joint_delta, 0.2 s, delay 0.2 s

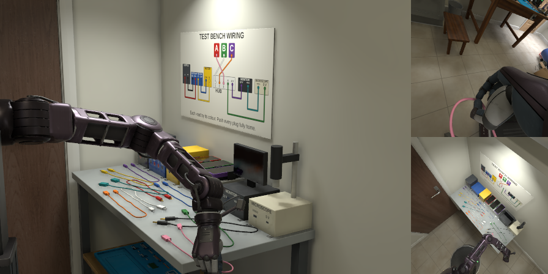R joints 71 58 129 92 -101 -46 70, -81 -573 -2, 7 -25 -97, -87 46 -18, 0, tips 15 32 90, 16 44 92, 5 37 54, -8 36 49, -18 35 44. Torso joints 644. Base. Camera -1064 -280 523, 95 -25 -19, -25 -97 0

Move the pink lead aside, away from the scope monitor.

R503502500502503499497518t499486501i498517500m500499505r500499503l501499505 B500500500
